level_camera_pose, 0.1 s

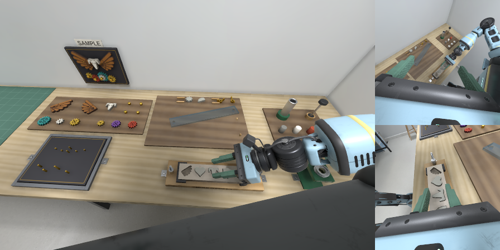R 94 468 198, -83 56 5, 6 -1 100, 39. L -117 6 207, 66 64 41, 53 0 -85, 110. Base. Head -11 51. Camera 535, 0 78 63, 100 0 0
R523617300417556505506499600039 L471502302566564541553500415110 B500500500 E500500

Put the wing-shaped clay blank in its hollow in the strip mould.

R523612309419556518521499598039
